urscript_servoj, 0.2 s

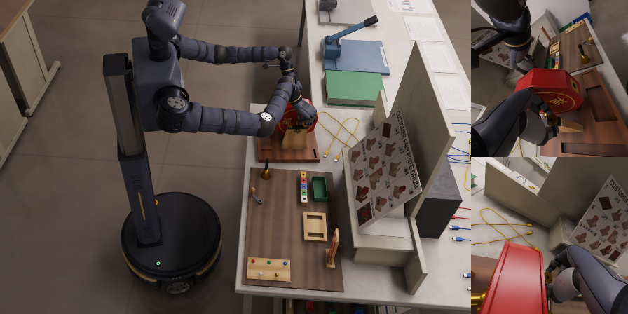R joints 74 5 -87 66 38 -89 97, 649 -16 177, 1 0 -100, 83 -55 0, 9, tips 14 29 124, 16 62 125, 6 44 63, -10 41 57, -22 41 51. L joints 52 26 -41 71 76 -79 -52, 610 143 176, -1 1 -100, -23 97 1, 9, tips 15 -29 124, 15 -62 125, 7 -44 63, -10 -41 56, -21 -42 51. Torso joints 755. Base. Camera 46 -1425 1535, 14 67 -73, 98 -18 2
servoj([1.2907, 0.0862, -1.5233, 1.1563, 0.6571, -1.5481, 1.6991]) # right
rq_move(230) # right
set_thumb([0.014, 0.029, 0.124]) # right
set_index([0.016, 0.062, 0.125]) # right
set_middle([0.006, 0.044, 0.063]) # right
set_ring([-0.010, 0.041, 0.057]) # right
set_little([-0.022, 0.041, 0.051]) # right
servoj([0.9057, 0.4605, -0.7160, 1.2319, 1.3331, -1.3816, -0.9017]) # left
rq_move(231) # left
set_thumb([0.015, -0.029, 0.124]) # left
set_index([0.015, -0.062, 0.125]) # left
set_middle([0.007, -0.044, 0.063]) # left
set_ring([-0.010, -0.041, 0.056]) # left
set_little([-0.021, -0.042, 0.051]) # left
set_torso([0.755])
set_base([0.000, 0.000, 0.0000])

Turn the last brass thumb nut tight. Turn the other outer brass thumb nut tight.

servoj([1.2921, -0.0214, -1.5065, 0.9915, 0.6776, -1.6771, 1.8650]) # right
rq_move(255) # right
set_thumb([0.016, 0.040, 0.121]) # right
set_index([0.017, 0.050, 0.122]) # right
set_middle([0.006, 0.045, 0.063]) # right
set_ring([-0.011, 0.042, 0.056]) # right
set_little([-0.022, 0.042, 0.051]) # right
servoj([0.9780, 0.4092, -0.7404, 1.0775, 1.4289, -1.5070, -1.2011]) # left
rq_move(255) # left
set_thumb([0.016, -0.042, 0.120]) # left
set_index([0.017, -0.049, 0.121]) # left
set_middle([0.007, -0.045, 0.062]) # left
set_ring([-0.010, -0.043, 0.056]) # left
set_little([-0.021, -0.041, 0.052]) # left
set_base([0.000, 0.000, 0.0006])
